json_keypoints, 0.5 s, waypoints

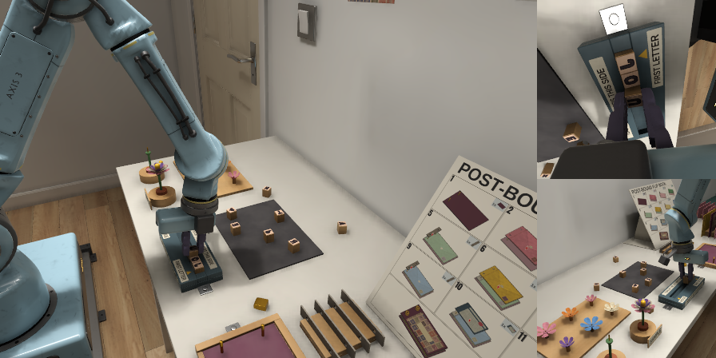R 406 -26 47, -15 0 -99, -99 1 15, 17. Camera 269 -642 549, 37 78 -49, 90 -43 -1
{"arm": {"points": [423.8, -25.4, 165.4, 424.6, -25.8, 44.0, 388.0, -25.4, 49.4]}}

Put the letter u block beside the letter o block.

{"arm": {"points": [407.1, -27.3, 158.1, 420.0, -27.9, 37.8, 388.7, -27.5, 38.5]}}
